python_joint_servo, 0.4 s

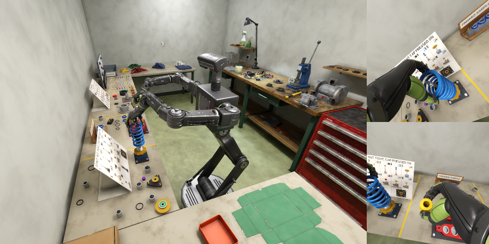R joints 109 84 -104 105 -85 48 -140, 496 -366 307, 9 49 -87, 98 -19 -1, 31, tips 16 22 124, 24 67 125, 7 68 125, -10 43 56, -22 42 51. L joints 94 -4 -86 72 57 -85 75, 552 -122 292, 0 1 -100, -100 2 0, 76, tips 14 2 126, 24 -89 125, 6 -89 125, -10 -41 57, -22 -41 52. Torso joints 461. Base. Camera 607 951 929, -30 -80 -51, -94 35 0
right.servo_j([1.899, 1.475, -1.815, 1.828, -1.478, 0.843, -2.436])
right.gripper.move(0.031)
right.move_thumb(0.016, 0.022, 0.124)
right.move_index(0.024, 0.067, 0.125)
right.move_middle(0.007, 0.068, 0.125)
right.move_ring(-0.010, 0.043, 0.056)
right.move_little(-0.022, 0.042, 0.051)
left.servo_j([1.643, -0.076, -1.501, 1.252, 0.988, -1.487, 1.315])
left.gripper.move(0.076)
left.move_thumb(0.014, 0.002, 0.126)
left.move_index(0.024, -0.089, 0.125)
left.move_middle(0.006, -0.089, 0.125)
left.move_ring(-0.010, -0.041, 0.057)
left.move_little(-0.022, -0.041, 0.052)
torso.move(0.461)
base.move(0.000, 0.000, 0.000)

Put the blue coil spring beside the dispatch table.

right.servo_j([1.899, 1.475, -1.815, 1.829, -1.479, 0.842, -2.436])
right.gripper.move(0.016)
right.move_thumb(0.017, 0.043, 0.119)
right.move_index(0.022, 0.057, 0.122)
right.move_middle(0.006, 0.058, 0.122)
right.move_ring(-0.011, 0.042, 0.056)
right.move_little(-0.021, 0.041, 0.052)
left.servo_j([1.827, -0.100, -1.469, 1.160, 1.156, -1.532, 1.230])
left.gripper.move(0.061)
left.move_thumb(0.015, -0.039, 0.124)
left.move_index(0.022, -0.065, 0.123)
left.move_middle(0.006, -0.068, 0.121)
left.move_ring(-0.011, -0.042, 0.057)
left.move_little(-0.021, -0.041, 0.052)
